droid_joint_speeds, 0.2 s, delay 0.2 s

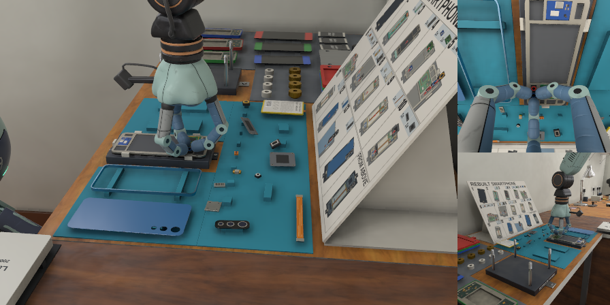R joints 9 20 115 4 33 -73, 410 -68 20, 1 0 -100, 48 88 1, 9, tips 0 -12 132, 10 6 132, -11 7 132. Torso joints 155. Base. Camera 559 -768 399, -11 87 -47, 99 12 0

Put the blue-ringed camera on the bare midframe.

[0.00, -0.02, -0.01, 0.00, 0.03, 0.00, 0.91, 0.000, -0.013, 0.005, 0.015, 0.007, 0.000, -0.018, 0.008, 0.003, 0.000, 0.000, 0.000, 0.00]
